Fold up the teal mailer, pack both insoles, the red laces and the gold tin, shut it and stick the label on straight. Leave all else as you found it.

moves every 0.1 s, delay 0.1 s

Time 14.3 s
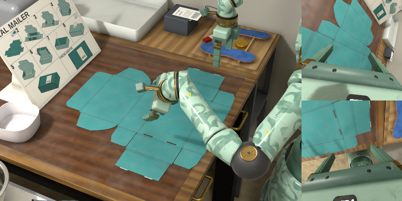C539 R562731602500600500545500589110e585671670 L502736554466574558528449581110e561708462

L525498474478510491500e488468499
L523496469478509491500e491470498
L520495468480508492500e494473498
L517493467482507493500e497475497
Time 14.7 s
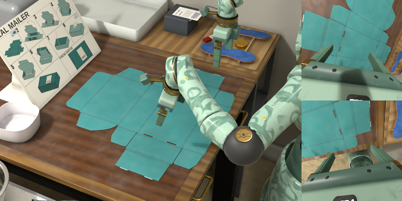C539 R562731602500600500545500589110e585671670 L513736544484592535535472589110e556695461

L515492468483506493500e498478497
L513491470485505494500e499481498
L511491474487504495500e501484496
L509492478490503496500e501487497
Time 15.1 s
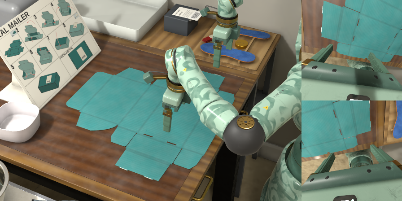C539 R562731602500600500545500590110e585671670 L519734532495599513541490591110e555686460

L507494482492502497500e501490498
L505496488494502498500e501493498
L503497493496501498500
L502498496
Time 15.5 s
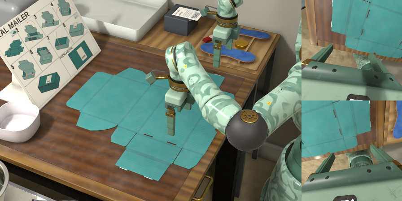C539 R562731602500600500545500590110e585671670 L522731524499600502544499590110e556682458

hold
hold
hold
hold
R507519505501500500466 L500518492500500501466
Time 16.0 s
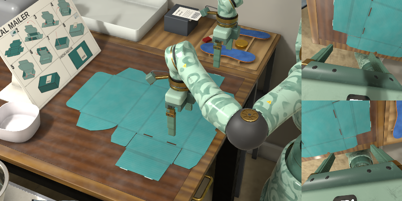C539 R562731602500600500545500589110e585671670 L523731523500600500544500590110e556681458

R513539510501500500460e505530509 L499537483500500501460
R516548512501500500460e509539514 L499546479500500500460
R516547512500500500460 L499545479500500500460
R517547512500500500460 L500545479499501501460
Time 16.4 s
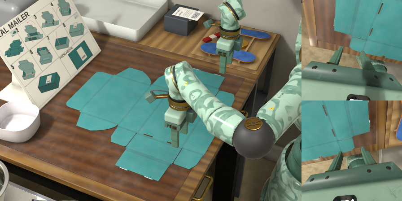C539 R567746606500600501545499589041e587681673 L522745517500600500544500590038e559685455

R515546512501500500470 L500545480499501501470
R511544508 L500542487500500501500
R506539504 L500537493
R503527501 L501526498
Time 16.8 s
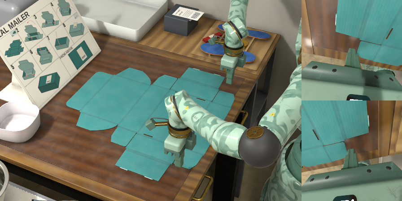C539 R572766610501600501545498590000e592695677 L522764510500600499545501590000e563690453

R501515500 L501515499
R501506500 L501506499
hold
R500500500
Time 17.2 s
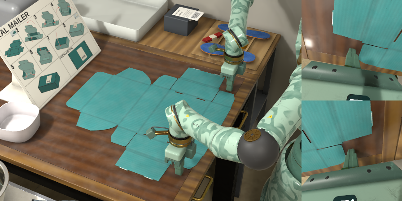C539 R573771610501600501544498590000e594701676 L522770510499600500545501590000e563692454

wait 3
L500502500
L500503500
hold
hold
R500502500
R500504500
hold
hold
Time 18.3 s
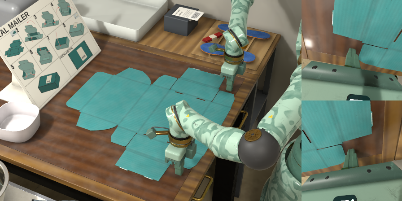C539 R573771610500600501544499590000e594701676 L522770510499600500545501590000e563693454

R498502495 L503502506
R496501490 L505500511
R495500488 L507500514
R496499490 L505499511
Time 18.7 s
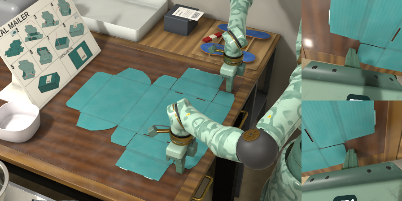C539 R572771608501600502544498590000e592701675 L523770512499600499544501590000e562693455

R498495494 L504495507
R498489495 L503489506
R497485494 L503485507
R497484493e497494499 L504484508
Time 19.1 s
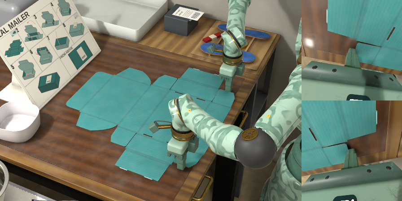C539 R571769607501600503545497589000e590699673 L523767514498600498544503590000e561693455

R497484492498499501500 L505486509
R497486493 L505488509
R502495502 L500496499
R507506512498500501500 L495506490503500499500
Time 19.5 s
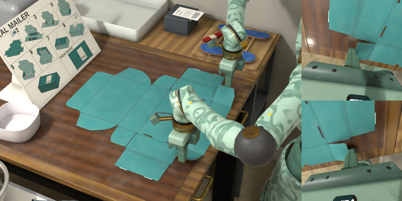C539 R570763605501600502544498590000e589696672 L524761515499600498544503590000e561691455

R506517511498500502500 L494517489503500499500
R502523504497500502500 L499522496503500499500
R498517496497500502500 L503517504503500499500
R496505491496500502500 L504505509504500498500
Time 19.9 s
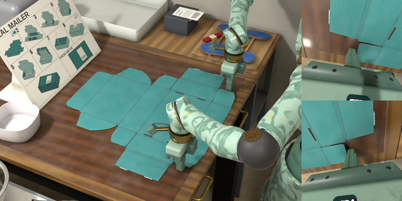C539 R572771608499600499544501590000e593700676 L523769512501600502544498590000e563692454

R496493491493500504500 L504493509507500497500
R496487492490500505500 L505487509510500495500
R495482489488500506500 L507483513513500494500
R493482484487500507500 L509483517513500493500
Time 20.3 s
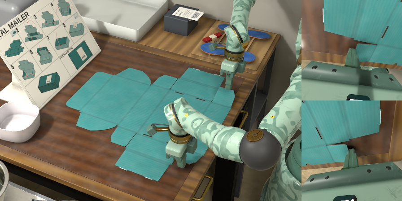C539 R570768605494599489544513589000e596702678 L524766515506599512544487589000e563692453

R490482479488500506500 L511483521512499494500
R489484476489499505500 L513486525511499494500
R487489474493499503500 L512490526508500496500
R488491475496500502500 L513490526
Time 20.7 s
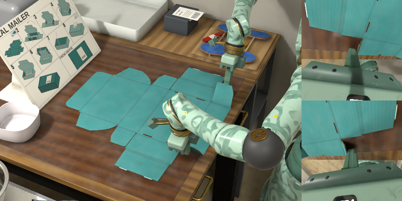C539 R567761597487596474542529586000e598703680 L528759523513595527542470586000e565690452

R488495475499500501500 L513495525
R489500478 L512500522499500501500e490502509
R493501486501500500500 L507502514
hold
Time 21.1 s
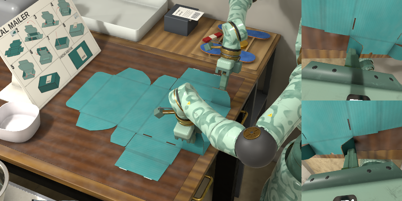C539 R562759588486595473542531586000e592703672 L533758532513595527543470585000e561691455

hold
hold
hold
R496506491502500499500 L505506508498500501500
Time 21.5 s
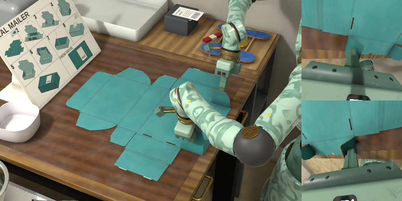C539 R562759587486595473542530586000e591703671 L533758533513595527543470585000e561691455

R492513483505500497500 L510513517495500502500
R491520481506500496500 L511521519493500503500
R492522485506500497500 L508522515494500503500
R495516490504500499500 L506516510496500502500
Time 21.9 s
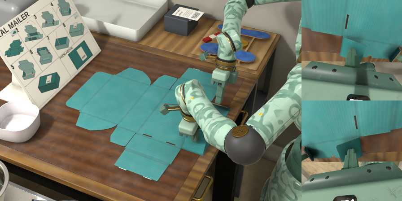C539 R559765581490597480543523587000e586704663 L536764539510597521543477587000e557695460

R498504495 L503504505
R498479498501500500500 L501479503499500501500
R496458501502500499500 L497457504499500501500
R490451510503500498500e491466504 L485451504497500502500
